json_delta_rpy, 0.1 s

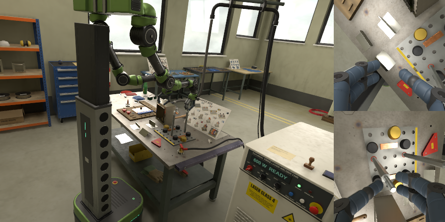R 660 -221 1003, -29 7 -95, -93 20 30, 19, tips 0 -18 144, 12 18 146, -12 18 146. L 512 -39 1035, -15 25 -96, 48 -83 -29, 30, tips 0 24 146, 12 -23 147, -12 -23 147. Base. Camera -761 -1147 1617, 72 59 -36, 66 -74 10

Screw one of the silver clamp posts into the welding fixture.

{"right": {"position": {"x": 0.2, "y": 0.8, "z": -10.3}, "grip": 0.21}}
